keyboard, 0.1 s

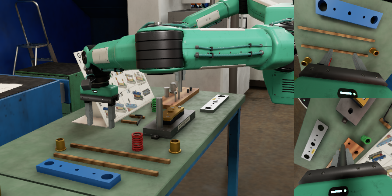R 135 371 1689, 0 100 0, -94 0 -33, 18. L -155 392 1159, -1 100 0, -90 -1 43, 68. Base. Camera 513, -1 26 96, 100 3 0

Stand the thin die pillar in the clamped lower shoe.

R> a1 f4 s23 x18
